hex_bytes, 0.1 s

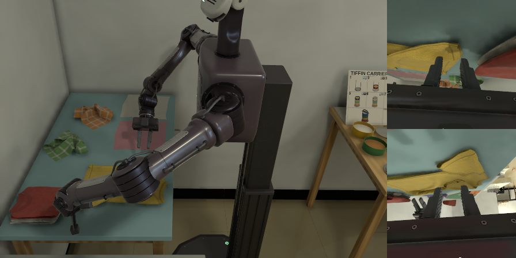R -176 935 1211, -3 62 -79, 100 0 -4, 30. L -372 964 902, -10 71 70, -99 0 -15, 29. Base. Camera 1868, 2 57 82, 100 -4 0

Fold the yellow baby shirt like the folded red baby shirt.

800800800800800800B9681C7DE83B7968087A5BD2800800800
